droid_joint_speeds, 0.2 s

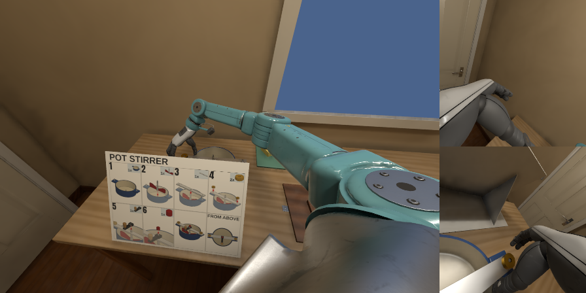R joints 75 36 -70 53 106 -69 -66, 591 -250 90, 0 0 -100, 29 96 0, 80, tips 15 -1 125, 24 92 125, 6 96 126. L joints 80 37 -20 103 71 -83 80, 531 160 523, 18 -88 -45, -98 -18 -3, 96, tips 15 12 123, 21 -106 124, 4 -106 125. Torso joints 357. Base. Head -40 40. Camera 116 -55 553, 58 -49 -64, -64 -76 0

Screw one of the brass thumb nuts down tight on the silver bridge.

[0.00, 0.00, 0.00, 0.00, 0.00, 0.00, 0.00, 0.24, 0.000, 0.010, 0.000, 0.000, -0.015, 0.000, 0.000, 0.000, 0.000, 0.00, 0.00, 0.00, 0.00, 0.00, 0.00, 0.00, 0.00, 0.000, 0.000, 0.000, 0.000, 0.000, 0.000, 0.000, 0.000, 0.000, 0.000, 0.000, 0.000, 0.00, 0.00, 0.00]
